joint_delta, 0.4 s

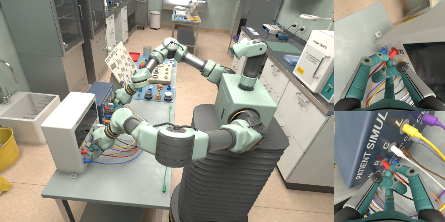R joints 112 21 -121 97 -135 67 71, 662 -98 968, 66 0 -75, -75 0 -66, 16, tips 0 28 103, 8 4 145, -9 5 146. L joints 113 38 -123 100 -133 60 59, 664 227 969, 65 0 -76, 76 0 65, 16, tips 0 -29 103, 7 -5 145, -9 -5 146. Torso joints 309. Base. Camera 356 798 1614, 0 -82 -58, -100 -6 7

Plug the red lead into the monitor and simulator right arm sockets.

R500500500500500500500485t500500500i489498494m513499494 L500500499500499500501519i514492499m489493500 B500500500
